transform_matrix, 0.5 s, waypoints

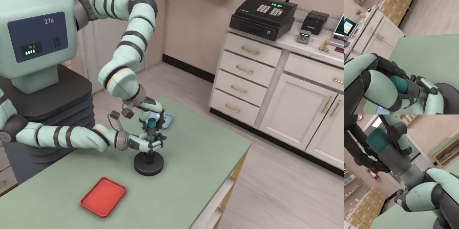R 547 86 103, 34 94 0, 94 -34 -1, 0, tips 19 52 93, 17 35 59, 4 33 58. L 533 37 163, -1 0 -100, -46 -89 1, 20, tips 13 -22 104, 20 -55 105, 5 -54 105. Base. Camera 887 -429 664, -42 68 -61, 80 59 10
right matrix: 0.005 0.939 0.344 0.547 -0.005 -0.344 0.939 0.086 1.000 -0.006 0.003 0.103; gripper: 0.000; thumb: 0.019 0.052 0.093; index: 0.017 0.035 0.059; middle: 0.004 0.033 0.058
left matrix: 0.889 -0.458 -0.012 0.533 -0.458 -0.889 -0.003 0.037 -0.009 0.008 -1.000 0.163; gripper: 0.020; thumb: 0.013 -0.022 0.104; index: 0.020 -0.055 0.105; middle: 0.005 -0.054 0.105
base: 0.000 0.000 0.000

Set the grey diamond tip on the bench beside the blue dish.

right matrix: 0.003 0.940 0.340 0.547 -0.001 -0.340 0.940 0.086 1.000 -0.003 0.000 0.103; thumb: 0.020 0.061 0.086; index: 0.017 0.035 0.050; middle: 0.004 0.037 0.054
left matrix: 0.942 -0.337 -0.004 0.534 -0.337 -0.942 0.004 0.036 -0.005 -0.002 -1.000 0.167; gripper: 0.005; thumb: 0.014 -0.039 0.099; index: 0.018 -0.045 0.102; middle: 0.005 -0.046 0.102
